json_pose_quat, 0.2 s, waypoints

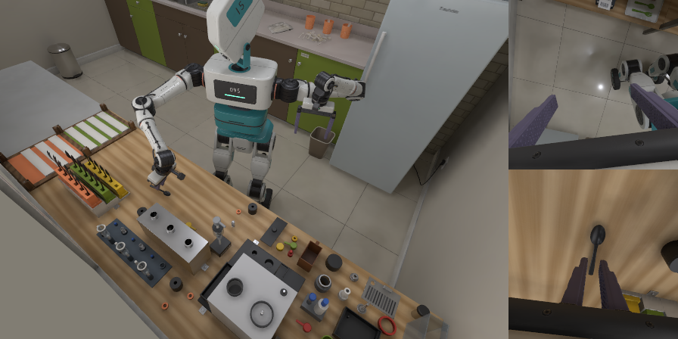R 523 -269 48, -10 -39 -91, 97 -25 0, 20. L 199 380 264, 0 0 -100, 0 -100 0, 128. Base. Camera 1148 314 1016, -65 -13 -75, -24 97 4
{"right": {"position": [0.523, -0.269, 0.048], "rotation": [0.129, 0.773, 0.599, -0.163], "gripper": 0.020}, "left": {"position": [0.199, 0.380, 0.264], "rotation": [0.000, 1.000, 0.001, 0.000], "gripper": 0.128}, "base": [0.000, 0.000, 0.000]}

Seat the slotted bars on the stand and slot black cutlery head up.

{"right": {"position": [0.524, -0.269, 0.047]}}
